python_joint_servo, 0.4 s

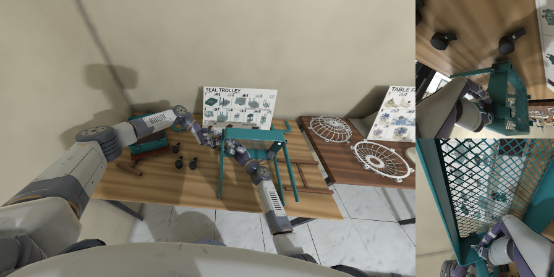R joints 3 6 -10 85 108 -31 30, 578 -56 146, 30 84 45, 87 -5 -48, 0, tips 16 39 124, 17 53 126, 7 44 65, -10 42 57, -22 41 53. L joints 67 25 -86 61 135 -68 119, 584 -10 160, -1 -100 0, 46 0 89, 14, tips 15 -30 124, 24 -60 126, 6 -59 125, -10 -40 59, -21 -40 53. Torso joints 689. Base. Head 5 49. Camera 128 6 678, 65 5 -76, 8 -100 0
right.servo_j([0.056, 0.105, -0.176, 1.489, 1.885, -0.547, 0.521])
right.gripper.move(0.000)
right.move_thumb(0.016, 0.039, 0.124)
right.move_index(0.017, 0.053, 0.126)
right.move_middle(0.007, 0.044, 0.065)
right.move_ring(-0.010, 0.042, 0.057)
right.move_little(-0.022, 0.041, 0.053)
left.servo_j([1.168, 0.441, -1.494, 1.057, 2.361, -1.186, 2.075])
left.gripper.move(0.014)
left.move_thumb(0.015, -0.030, 0.124)
left.move_index(0.024, -0.060, 0.126)
left.move_middle(0.006, -0.059, 0.125)
left.move_ring(-0.010, -0.040, 0.059)
left.move_little(-0.021, -0.040, 0.053)
torso.move(0.689)
base.move(0.000, 0.000, 0.000)
head.move(0.082, 0.859)

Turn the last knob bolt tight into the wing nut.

right.move_thumb(0.018, 0.045, 0.122)
right.move_index(0.018, 0.045, 0.123)
right.move_ring(-0.010, 0.043, 0.057)
right.move_little(-0.021, 0.041, 0.054)
left.servo_j([1.062, 0.636, -1.466, 1.489, 1.923, -0.535, 1.759])
left.gripper.move(0.001)
left.move_thumb(0.016, -0.042, 0.121)
left.move_index(0.023, -0.053, 0.124)
left.move_middle(0.006, -0.056, 0.123)
left.move_ring(-0.010, -0.042, 0.056)
left.move_little(-0.021, -0.041, 0.051)
head.move(0.083, 0.859)
